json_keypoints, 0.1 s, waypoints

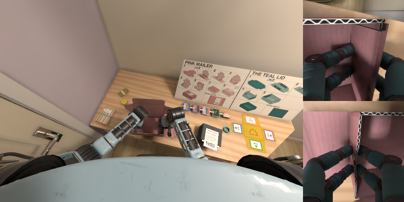R 349 -87 51, 8 15 -99, 4 99 16, 0, tips 19 -7 128, 19 9 130, -19 9 131, -19 -7 130. L 359 120 21, 2 29 -96, 6 96 29, 3, tips 19 15 129, 19 -5 126, -19 -5 126, -19 15 129. Base. Head 0 60. Camera 115 -2 775, 50 0 -86, 0 -100 0
{"right": {"points": [340.2, -105.4, 169.0, 348.9, -96.8, 49.2, 349.7, -77.0, 52.4], "thumb": [18.9, -7.1, 128.2], "index": [18.6, 9.1, 129.9], "middle": [-18.6, 8.8, 131.3], "ring": [-18.6, -6.6, 130.5]}, "left": {"points": [356.3, 85.3, 135.8, 359.4, 131.1, 24.3, 357.9, 108.7, 17.5], "thumb": [18.9, 14.9, 129.3], "index": [18.6, -4.7, 125.8], "middle": [-18.6, -5.1, 126.0], "ring": [-18.6, 14.6, 128.8]}, "base": [0.0, 0.0, 0.000], "head": [0.000, 1.046]}

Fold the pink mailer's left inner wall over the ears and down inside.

{"right": {"points": [339.0, -123.7, 189.8, 345.8, -118.0, 69.5, 347.0, -92.6, 73.5], "thumb": [18.9, -10.4, 128.0], "index": [18.6, 12.0, 128.8], "middle": [-18.6, 9.8, 130.3], "ring": [-18.6, -9.7, 129.4]}, "left": {"points": [357.1, 99.1, 130.9, 359.1, 133.2, 15.4, 357.7, 113.6, 11.4], "thumb": [18.8, 3.1, 125.3], "index": [18.6, 4.6, 122.3], "middle": [-18.6, 4.2, 122.5], "ring": [-18.6, -3.7, 121.5]}, "base": [0.7, 0.2, 0.000], "head": [0.000, 1.041]}
